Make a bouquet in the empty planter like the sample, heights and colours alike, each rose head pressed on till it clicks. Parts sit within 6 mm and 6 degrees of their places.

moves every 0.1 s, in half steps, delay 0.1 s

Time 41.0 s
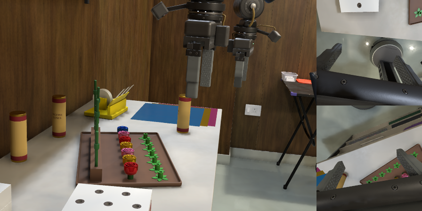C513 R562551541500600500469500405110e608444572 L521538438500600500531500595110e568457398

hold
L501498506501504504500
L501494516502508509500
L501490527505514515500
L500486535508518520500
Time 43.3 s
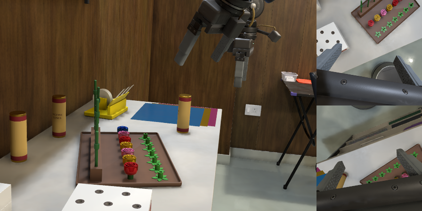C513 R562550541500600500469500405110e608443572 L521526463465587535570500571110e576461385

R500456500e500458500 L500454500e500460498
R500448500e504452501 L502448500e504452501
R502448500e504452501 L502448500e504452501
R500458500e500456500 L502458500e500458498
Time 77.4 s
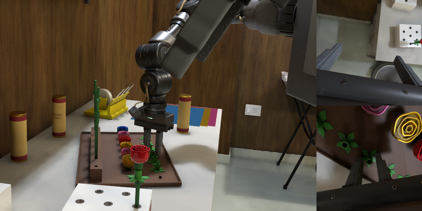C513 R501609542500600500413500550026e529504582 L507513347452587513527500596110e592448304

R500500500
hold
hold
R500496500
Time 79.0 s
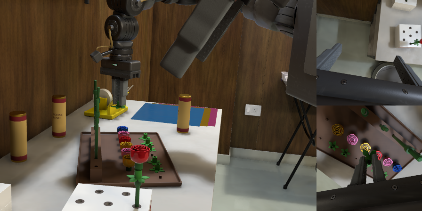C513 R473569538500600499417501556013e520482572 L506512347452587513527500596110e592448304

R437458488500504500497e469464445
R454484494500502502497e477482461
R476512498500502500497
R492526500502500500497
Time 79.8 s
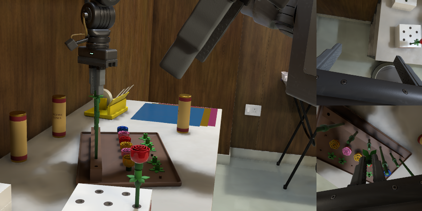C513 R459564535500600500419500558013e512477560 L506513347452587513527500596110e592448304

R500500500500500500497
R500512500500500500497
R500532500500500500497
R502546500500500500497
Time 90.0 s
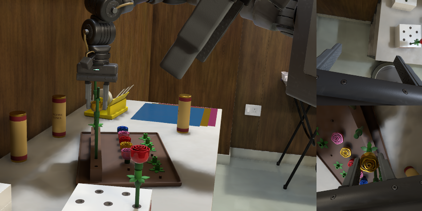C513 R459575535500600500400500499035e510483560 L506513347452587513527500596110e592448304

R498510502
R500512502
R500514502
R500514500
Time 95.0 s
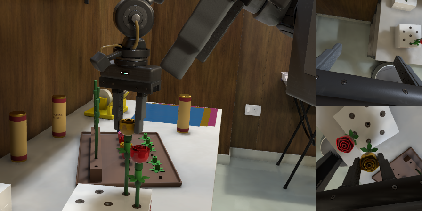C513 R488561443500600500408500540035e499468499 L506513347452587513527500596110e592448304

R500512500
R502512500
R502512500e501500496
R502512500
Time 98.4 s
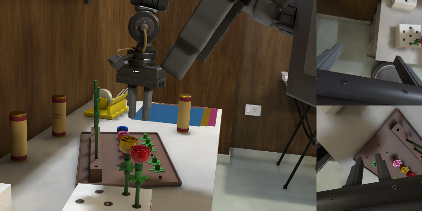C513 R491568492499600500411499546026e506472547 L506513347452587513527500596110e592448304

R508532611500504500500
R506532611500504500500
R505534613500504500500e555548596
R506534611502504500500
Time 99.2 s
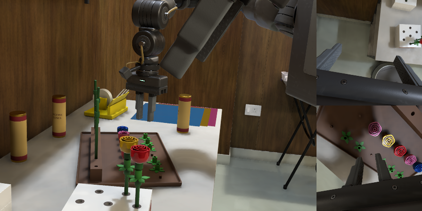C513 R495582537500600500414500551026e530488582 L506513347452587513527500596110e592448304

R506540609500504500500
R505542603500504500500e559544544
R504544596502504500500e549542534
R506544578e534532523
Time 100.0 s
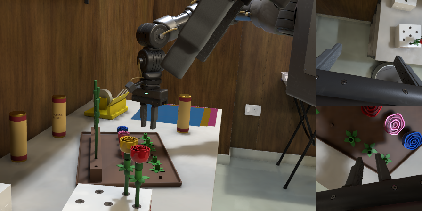C513 R497598569500600500416500554026e544501592 L507513347452587513527500596110e592448304

hold
hold
hold
R500524498
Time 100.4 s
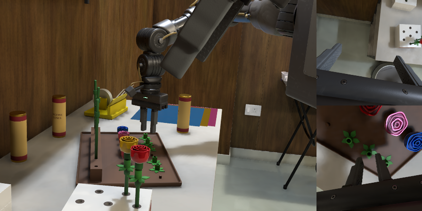C513 R497600569500600500416500554026e544501592 L507513347452587513527500596110e592448304

R502544498
R502548500
R500536502
R500520500
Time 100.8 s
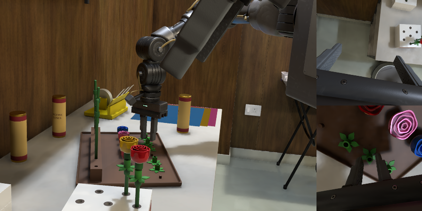C513 R497608568500600500416500554026e542503591 L506513347452587513527500596110e592448304

hold
hold
R500498500500500500484
hold
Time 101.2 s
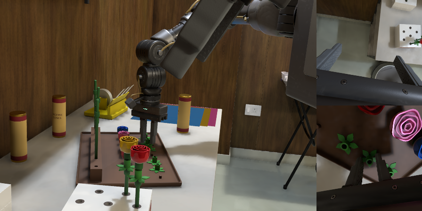C513 R497609568500600500416500554026e541504591 L507513347452587513527500596110e592448304

hold
hold
R500496500
R498480500
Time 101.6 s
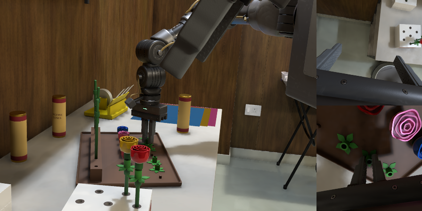C513 R497609568500600500416500554013e541504591 L506513347452587513527500596110e592448304

R492458499500500500497
R474434495500498502497
R455420492500496500497
R439414489500494500497
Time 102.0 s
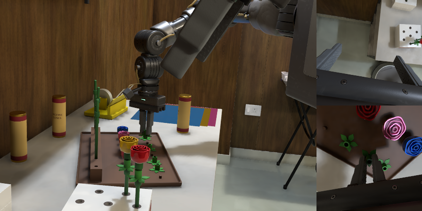C513 R492597568500600500415500553013e541500591 L507512347452587513527500596110e592448304

R427414486500494500500
R423418486500494500500
R421418485e445456457
R421418487500496498500e441448448
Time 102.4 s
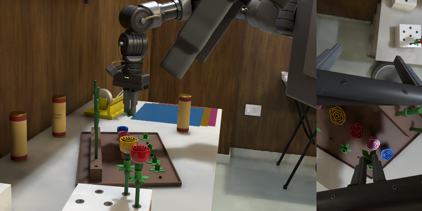C513 R477580565500600500413500549013e532493584 L506513347452587513526500596110e592448304

R421420487500494498500e442444442
R419424485502494500500e441444434
R423432486502494500500e444450430
R437446490
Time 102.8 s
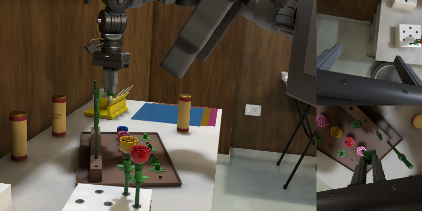C513 R463567563500600500411500547013e523485575 L506513347452587513526500596110e592448304

R452466493500498500500
R474496497
R490518500
R500520502
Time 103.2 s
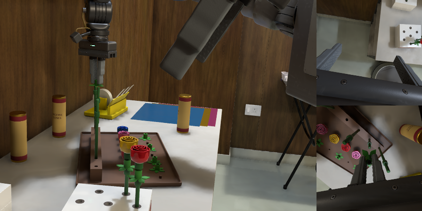C513 R455562562500600500411500545013e514480565 L506513347452587513526500596110e592448304

hold
hold
hold
hold
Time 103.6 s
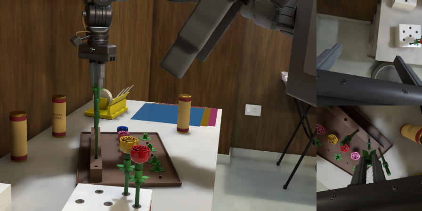C513 R455564562500600500411500545013e514482565 L506513347452587513527500596110e592448304

hold
R502522500
R502542500
R502552500
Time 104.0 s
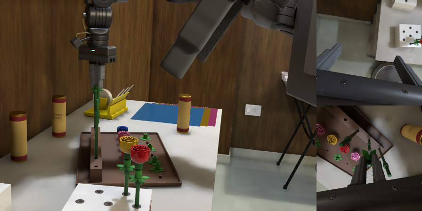C513 R455568562500600500411500545013e514484566 L507513347452587513527500596110e592448304

R498546500
R500536500
R500524500
R500516500
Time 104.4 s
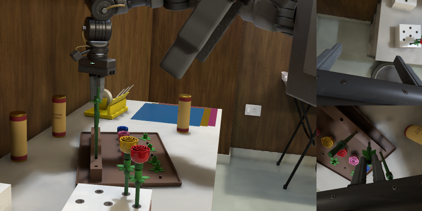C513 R455575562500600500411500545013e513488566 L506513347452587513527500596110e592448304

R500512500
R500510500
R500510500
R500516500
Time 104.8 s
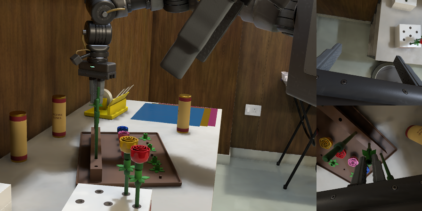C513 R455578562500600500411500545013e513489566 L506513347452587513527500596110e592448304

R500520500
R500524500
R500526500
R500524500
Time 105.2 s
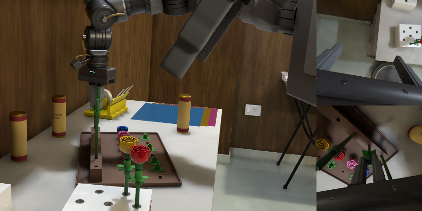C513 R455582562500600500411500545013e512492565 L506513347452587513527500596110e592448304

R500518500
R500512500
R500506500500500500511
hold
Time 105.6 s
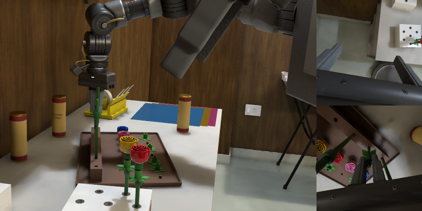C513 R455585562500600500411500545013e512494565 L506513347452587513527500596110e592448304

hold
hold
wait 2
R500478500
R502454500
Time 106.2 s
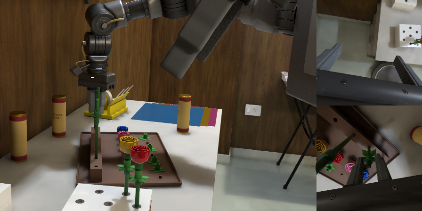C513 R455585562500600500411500545024e512493565 L506513347452587513527500596110e592448304

R504440499500496500500
R510444500500492500500
R530458504500486500500
R553474510500478500526
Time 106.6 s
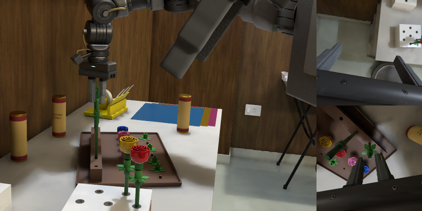C513 R456575562500600500410500543024e514488566 L507513347452587513527500596110e592448304

R573500514500472500500
R581526515500468500500
R571558513500466500500
R555580508500466498500e529528530
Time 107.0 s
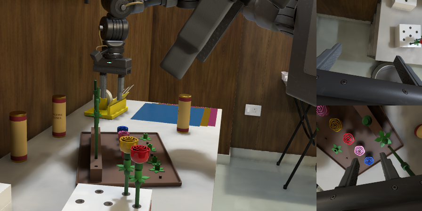C513 R470576564499600500403499523050e527489580 L507513347452587513527500596110e592448304

R534590504498466498500e512534514
R518584501498470500500e503540507
R508568501500480500500e496536501
R504546501
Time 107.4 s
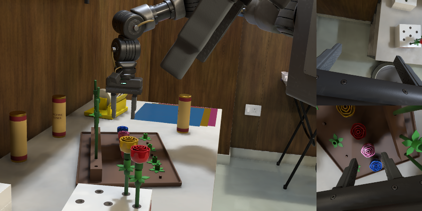C513 R477591565500600500400500503050e528494582 L506513347452587513526500596110e592448304

R500522500
hold
hold
hold
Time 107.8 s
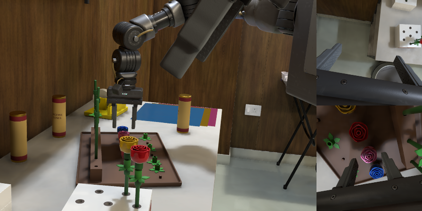C513 R477597565500600500400500499050e527497581 L506513347452587513526500596110e592448304

R500500500
R502508500500498500500
R502520500500494500500
R502532500500492500500
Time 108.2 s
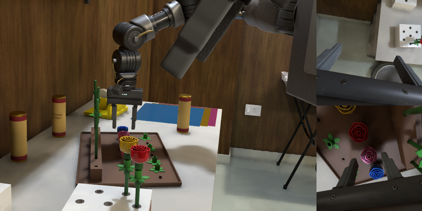C513 R477599565500600500400500498050e527498581 L507513347452587513527500596110e592448304

R502536500500492500500
R502534500
R500526502
R500514500
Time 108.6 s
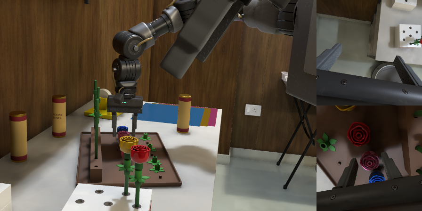C513 R477605566500600500400500494050e526501580 L506513347452587513527500596110e592448304

R500506500
hold
hold
R500500500500500500460
R500500500500500500460
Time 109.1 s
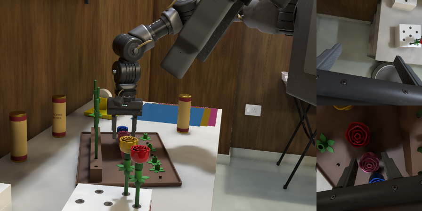C513 R477606565500600500400500494050e525502580 L506513347452587513527500596110e592448304

R500500500500500500460
R500498500500500500464
hold
hold
R502488500500502500500
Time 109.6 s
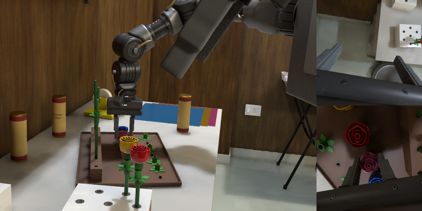C513 R477606565500600500400500494035e525501580 L506513347452587513527500596110e592448304

R500466500500504500500
R494436499500512500500
R485412495500522500500
R473400493500530500500
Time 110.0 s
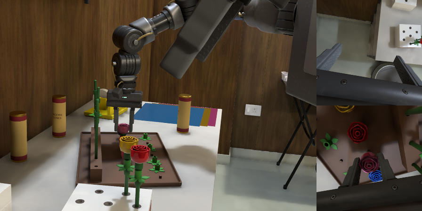C513 R476598565500600500400500500035e527499581 L506513347452587513527500596110e592448304

R463398493500534500500
R453402491500534498500
R445406490500534498500
R441412489500532500500e460452452
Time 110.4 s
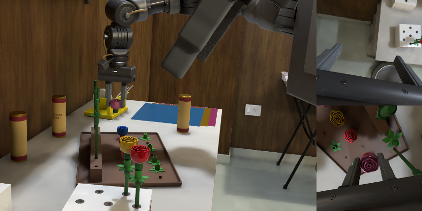C513 R469577564500600500403500523035e525491579 L507513347452587513526500596110e592448304

R441422489500530500500e459450446
R447442490502526500500e460460444
R459470492502518500500e464480453
R472498495500512500500
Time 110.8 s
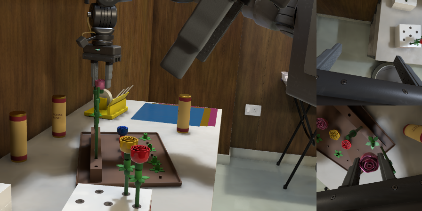C513 R456563562500600500410500543035e516481567 L507513347452587513527500596110e592448304

R486518499
R496524501
hold
hold
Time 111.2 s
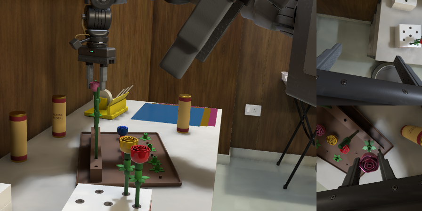C513 R454566562500600500411500545035e514483565 L506513347452587513527500596110e592448304

hold
hold
hold
R502502502
R502506502
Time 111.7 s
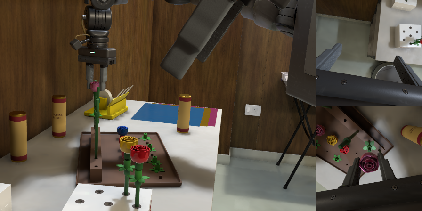C513 R455566562500600500411500545035e514483565 L506513347452587513527500596110e592448304

R502510500
R500510498
R500510500
R500510500
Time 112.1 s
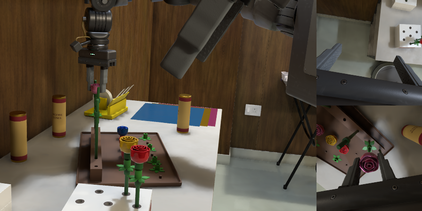C513 R455568562500600500411500545035e514484565 L506513347452587513527500596110e592448304

R500512500
R500512500
R502510500
R502510500
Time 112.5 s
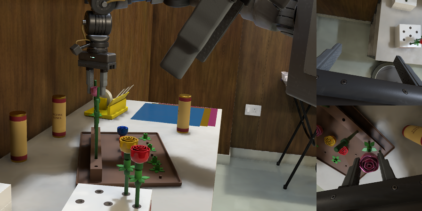C513 R455570562500600500411500545035e514486565 L506513347452587513527500596110e592448304

R502510500
R500510500
R500510500
R500510500
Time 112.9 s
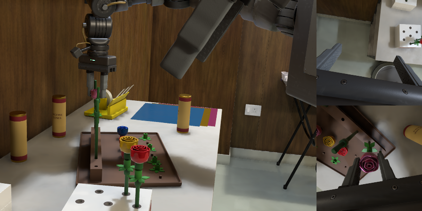C513 R455572562500600500411500545035e514486566 L506513347452587513527500596110e592448304

R500510500
R500510500
R500510500
R500510500
